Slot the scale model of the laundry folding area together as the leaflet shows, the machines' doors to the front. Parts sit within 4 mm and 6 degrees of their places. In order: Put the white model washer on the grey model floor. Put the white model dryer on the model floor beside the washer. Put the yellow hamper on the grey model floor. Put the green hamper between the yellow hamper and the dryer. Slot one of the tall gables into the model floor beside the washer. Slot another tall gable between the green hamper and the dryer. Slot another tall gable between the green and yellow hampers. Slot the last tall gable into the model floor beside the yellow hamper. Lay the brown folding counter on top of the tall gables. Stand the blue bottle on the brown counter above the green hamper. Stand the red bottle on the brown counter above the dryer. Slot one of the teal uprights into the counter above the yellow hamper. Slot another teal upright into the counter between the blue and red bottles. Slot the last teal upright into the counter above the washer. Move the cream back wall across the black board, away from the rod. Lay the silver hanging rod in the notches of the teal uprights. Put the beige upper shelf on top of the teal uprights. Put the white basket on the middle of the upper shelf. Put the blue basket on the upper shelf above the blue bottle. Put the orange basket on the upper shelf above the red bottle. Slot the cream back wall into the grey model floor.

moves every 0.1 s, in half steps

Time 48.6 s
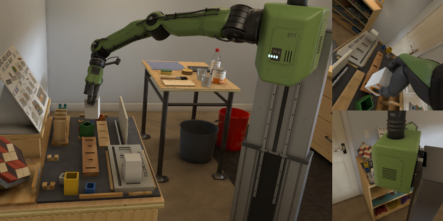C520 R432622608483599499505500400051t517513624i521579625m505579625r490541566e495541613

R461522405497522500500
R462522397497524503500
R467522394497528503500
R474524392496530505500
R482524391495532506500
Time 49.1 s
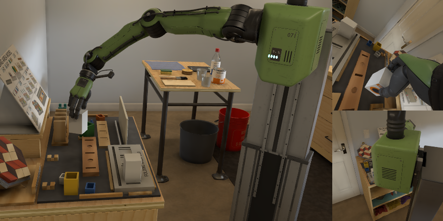C520 R424628584482598501484498401051t517513624i521579625m505579625r490541566e492538608

R494526395495532509500
R505524401495534509500
R516522410495534509500
R528520420495534509500
R541520430495534509500
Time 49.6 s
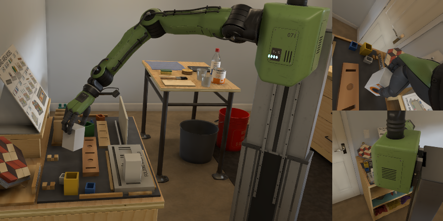C520 R427634558475597504453492412051t517513624i521579625m505579625r490541566e492538608

R550516440495534509500
R563514450495536506500
R571510460496536505500
R581508470495538503500
R587506478494538501500
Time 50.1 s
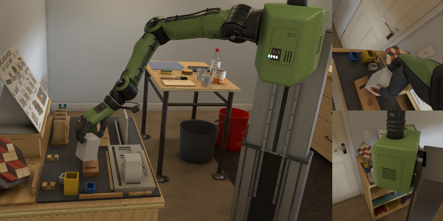C520 R445637547473596509428486432051t517513624i521579625m505579625r490541566e496546612

R592506487494538498500
R596504492495538496500
R597504498497540495500
R595502500498538490500
R593506503497538488500
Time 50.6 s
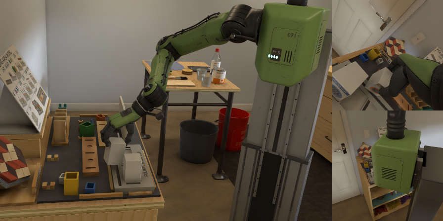C520 R469638546482597513409488461051t517513624i521579625m505579625r490541566e508564618

R587510503498534486500
R563518502498524486500
R536522500499512492500
R514518501499506494500
hold
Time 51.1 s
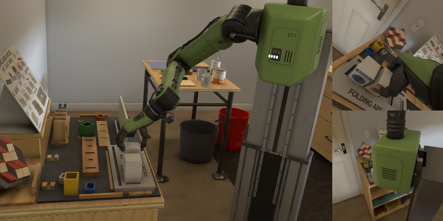C520 R481642547492599514403496476051t517513624i521579625m505579625r490541566e520577618

hold
hold
R498502499
R497506497
R497508497
R498506499
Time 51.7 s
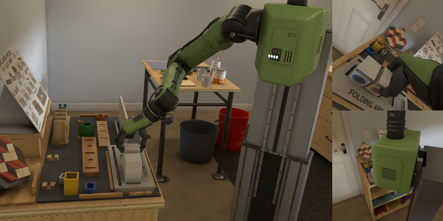C520 R480643546493599514403496476051t517513624i521579625m505579625r490541566e521578618

R500506500500500500500
R502504501
R503502503500500500500
R502500504
R503500505
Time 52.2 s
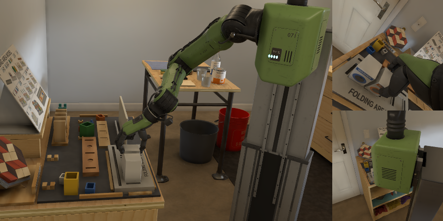C520 R480645547493599514403497476051t517513624i521579625m505579625r490541566e521579618

R505500504
R504502501501500498500
R501504498503500500500
R499504494506500499500
R499504492506500499500
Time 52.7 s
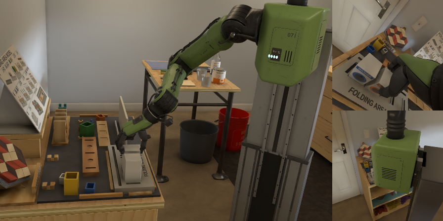C520 R481645547494599516403498476051t517513624i521579625m505579625r490541566e522580617

R499504494
hold
hold
Rt499501500i500500501m499500500
Ri500500501m499500500
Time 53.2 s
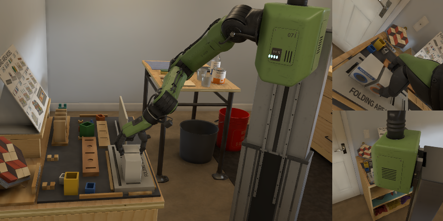C520 R480646546494598517403499476052t517513624i521580625m504580625r490541566e523582616

Rt500499500i500500499m500501500
Rt500498500i500501499m501501500
Rt500497500i500503500m501502500
R500500500t500496500i500504500m500504500
Rt499494500i501506500m500506500
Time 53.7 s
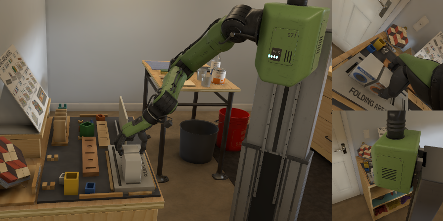C520 R480646547494598517403499476061t517509624i521585625m505584625r490541566e523582616

Ri502505500m501506500
Rt499497500
Rt499499500
Ri501500501m501500500
hold
R501490498502500501500
R501474498502500504500
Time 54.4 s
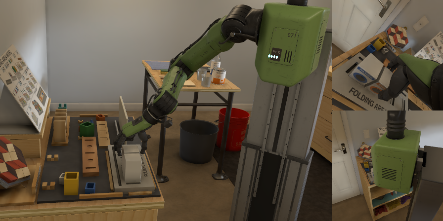C520 R480645546494598517403498476069t515505624i523589626m506589625r490541566e523582616

R503466497501500506500
R501472498
R503482500500500503500
R500492500
hold
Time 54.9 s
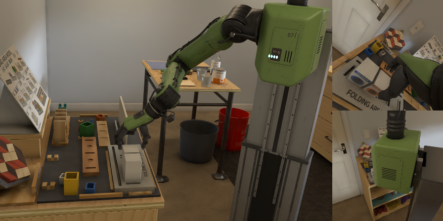C520 R481639546491598517403495476069t515505624i524589626m506589625r490541566e520578617

hold
hold
R486482489502500504500t500505500i500497500m500496500
R470468476501502508500
R447476460501504508500i500497500
